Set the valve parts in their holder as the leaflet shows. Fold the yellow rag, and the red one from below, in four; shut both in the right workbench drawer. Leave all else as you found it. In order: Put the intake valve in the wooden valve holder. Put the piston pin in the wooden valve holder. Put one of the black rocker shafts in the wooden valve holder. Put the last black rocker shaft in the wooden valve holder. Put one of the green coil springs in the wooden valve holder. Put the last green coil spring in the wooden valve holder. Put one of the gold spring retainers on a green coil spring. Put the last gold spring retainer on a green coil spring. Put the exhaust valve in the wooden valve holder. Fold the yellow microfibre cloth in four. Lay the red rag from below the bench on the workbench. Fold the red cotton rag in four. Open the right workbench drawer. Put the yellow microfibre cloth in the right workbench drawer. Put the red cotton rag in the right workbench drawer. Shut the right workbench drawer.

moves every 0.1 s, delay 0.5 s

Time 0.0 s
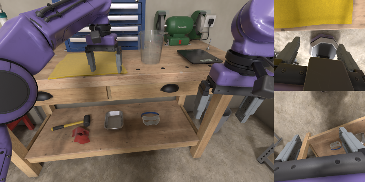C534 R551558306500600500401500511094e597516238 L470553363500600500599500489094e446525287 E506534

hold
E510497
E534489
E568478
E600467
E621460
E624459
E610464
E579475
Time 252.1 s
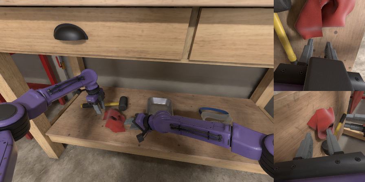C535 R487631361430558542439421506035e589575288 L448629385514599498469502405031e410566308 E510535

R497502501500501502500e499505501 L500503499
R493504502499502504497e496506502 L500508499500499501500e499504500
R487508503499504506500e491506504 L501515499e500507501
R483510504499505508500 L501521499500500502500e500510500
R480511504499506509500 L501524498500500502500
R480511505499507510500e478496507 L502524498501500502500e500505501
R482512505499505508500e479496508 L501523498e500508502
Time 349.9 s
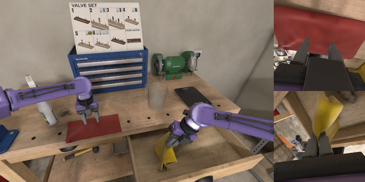C535 R533629329459591503591541492009e611555269 L441626362500600500597500525049e396552294 E510535

hold
hold
hold
hold
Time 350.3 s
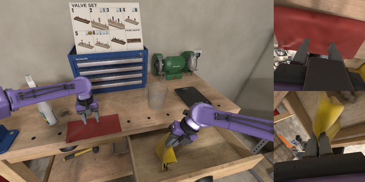C535 R533629329459591503591541492009e611555269 L441626362500600500597500525049e396552294 E510535

hold
hold
hold
hold
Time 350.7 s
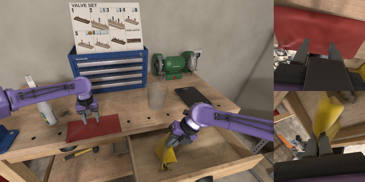C535 R533629329459591503591541492009e611555269 L441626362500600500597500525049e396552294 E510535

hold
hold
hold
hold
hold
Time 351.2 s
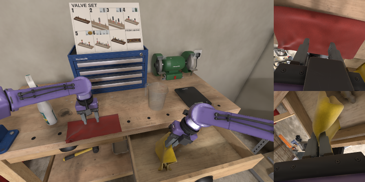C535 R533629329459591503591541492009e611555269 L441626362500600500597500525049e396552294 E510535

hold
R501501500501499500500
R502505500501497500500
R504512501501494499500
R507520503500491498500
R509527505500488498500
R512529506500486497500e498521510
R515529506501486497500
R520524507501489498500
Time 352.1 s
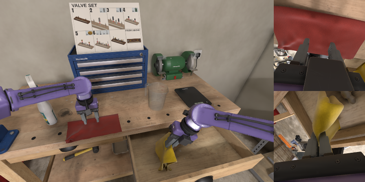C535 R534629330459591503591541493009e611555269 L441626362500600500597500525049e396552294 E510535

R524518507501493499500
R529513508501495500500
R532509508
R533508508500497500500
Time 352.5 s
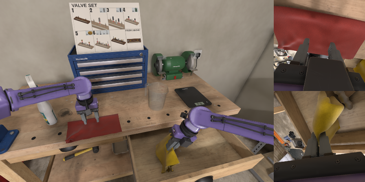C535 R538639331462592497592538507009e610562272 L441626362500600500597500525049e396552294 E510535

R533509508
R532512508
R532514508
R532515507
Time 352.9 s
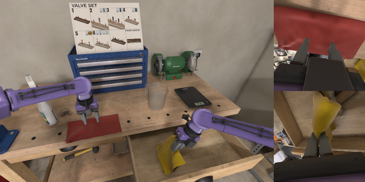C535 R546644334463593495592538513009e612566271 L441626362500600500597500525049e396552294 E510535

R532516507
R532516507
R531516507
R531516507
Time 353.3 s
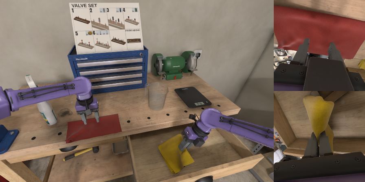C535 R557648337463593494591538514009e614569270 L441626362500600500597500525049e396552294 E510535

R531516507
R531517506
R531517507
R531517507
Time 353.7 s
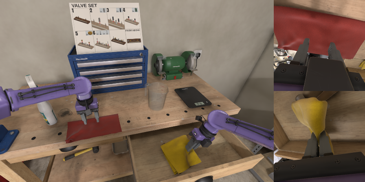C535 R567653339463593494591538514009e616572269 L441626362500600500597500525049e396552294 E510535

R531516507500499501500
R531515507
R531514507
R532513507501500500500
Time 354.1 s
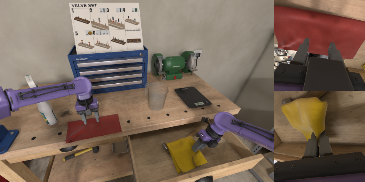C535 R576658341462593494591538514009e616575269 L441626362500600500597500525049e396552294 E510535

R532512507501501500500e496517504
R533510508e495521503
R533509508500501501500e492527504
R531508507e490529504
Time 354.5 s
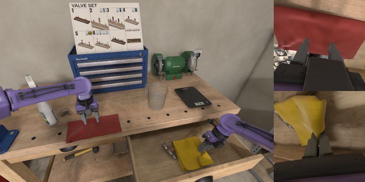C535 R586663344462592494591539515009e615579270 L441626362500600500597500525049e396552294 E510535

R527508505e489529504
R521506504e488524505
R515505502e490519504
R509503501
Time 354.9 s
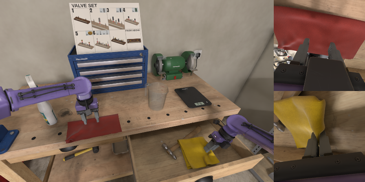C535 R597667346461592495591539514009e613585271 L441626362500600500597500525049e396552294 E510535

hold
hold
R500500500
hold
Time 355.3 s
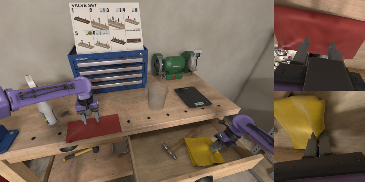C535 R605669348460591494591540513009e610594273 L441626362500600500597500525049e396552294 E510535

hold
R503502497500501501500 L500501499500499499496
R506505495 L500503498
R508508493500502501500 L500506498
R509508493e503509494 L501508499499499500500
R507506494 L501511499
